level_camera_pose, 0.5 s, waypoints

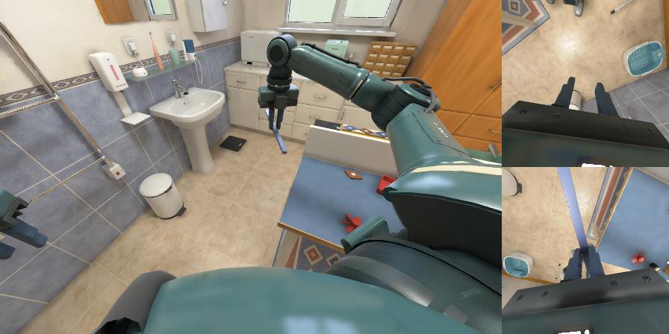R 80 287 504, 1 100 1, 99 -1 13, 14. L -431 324 125, 0 100 0, -91 0 -42, 39. Base. Camera 1406, 0 69 72, 100 0 0
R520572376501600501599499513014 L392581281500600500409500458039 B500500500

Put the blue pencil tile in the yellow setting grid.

R520572376501600500599499513000 L392581281500600500410500457039 B576552367
